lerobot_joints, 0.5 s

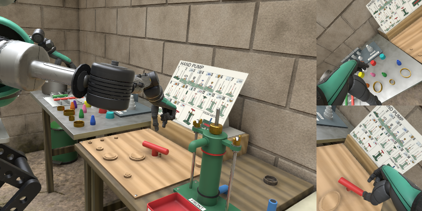R joints 85 53 -89 99 58 -52 39, 583 -178 137, 2 -1 -100, 96 29 2, 17, tips 15 24 125, 15 69 126, 6 43 74, -10 40 66, -22 39 60. L joints -9 55 34 138 59 -91 23, 384 349 241, 0 0 -100, -100 0 0, 96, tips 15 12 123, 21 -106 124, 4 -106 125, -12 -107 122, -28 -104 102. Torso joints 261. Camera -24 -956 501, 58 77 -27, 81 -59 6
{"right_j1.pos": 85.0, "right_j2.pos": 52.7, "right_j3.pos": -89.2, "right_j4.pos": 98.7, "right_j5.pos": 58.3, "right_j6.pos": -51.6, "right_j7.pos": 39.1, "right_grip.pos": 18, "right_thumb_x.pos": 14.7, "right_thumb_y.pos": 24.1, "right_thumb_z.pos": 124.5, "right_index_x.pos": 15.0, "right_index_y.pos": 69.2, "right_index_z.pos": 125.6, "right_middle_x.pos": 6.2, "right_middle_y.pos": 43.3, "right_middle_z.pos": 74.0, "right_ring_x.pos": -9.8, "right_ring_y.pos": 40.2, "right_ring_z.pos": 66.1, "right_little_x.pos": -21.5, "right_little_y.pos": 39.0, "right_little_z.pos": 59.6, "left_j1.pos": -9.3, "left_j2.pos": 55.4, "left_j3.pos": 34.3, "left_j4.pos": 138.1, "left_j5.pos": 59.4, "left_j6.pos": -90.6, "left_j7.pos": 23.5, "left_grip.pos": 100, "left_thumb_x.pos": 15.1, "left_thumb_y.pos": 12.0, "left_thumb_z.pos": 123.1, "left_index_x.pos": 21.1, "left_index_y.pos": -105.7, "left_index_z.pos": 124.2, "left_middle_x.pos": 4.0, "left_middle_y.pos": -106.2, "left_middle_z.pos": 125.3, "left_ring_x.pos": -12.5, "left_ring_y.pos": -106.9, "left_ring_z.pos": 121.5, "left_little_x.pos": -28.1, "left_little_y.pos": -104.4, "left_little_z.pos": 102.2, "t1.pos": 260.9}

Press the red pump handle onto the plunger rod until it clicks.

{"right_j1.pos": 78.7, "right_j2.pos": 47.3, "right_j3.pos": -91.3, "right_j4.pos": 94.3, "right_j5.pos": 49.2, "right_j6.pos": -46.4, "right_j7.pos": 45.5, "right_grip.pos": 18, "right_thumb_x.pos": 14.4, "right_thumb_y.pos": 23.6, "right_thumb_z.pos": 124.6, "right_index_x.pos": 14.7, "right_index_y.pos": 69.1, "right_index_z.pos": 125.7, "right_middle_x.pos": 6.1, "right_middle_y.pos": 43.3, "right_middle_z.pos": 74.2, "right_ring_x.pos": -9.8, "right_ring_y.pos": 40.2, "right_ring_z.pos": 66.2, "right_little_x.pos": -21.0, "right_little_y.pos": 39.5, "right_little_z.pos": 59.4, "left_j1.pos": -9.3, "left_j2.pos": 55.3, "left_j3.pos": 34.3, "left_j4.pos": 138.1, "left_j5.pos": 59.4, "left_j6.pos": -90.6, "left_j7.pos": 23.5, "left_grip.pos": 100, "left_thumb_x.pos": 15.1, "left_thumb_y.pos": 12.0, "left_thumb_z.pos": 123.1, "left_index_x.pos": 21.1, "left_index_y.pos": -105.7, "left_index_z.pos": 124.2, "left_middle_x.pos": 4.0, "left_middle_y.pos": -106.2, "left_middle_z.pos": 125.3, "left_ring_x.pos": -12.5, "left_ring_y.pos": -106.9, "left_ring_z.pos": 121.5, "left_little_x.pos": -28.1, "left_little_y.pos": -104.4, "left_little_z.pos": 102.2, "t1.pos": 261.1}
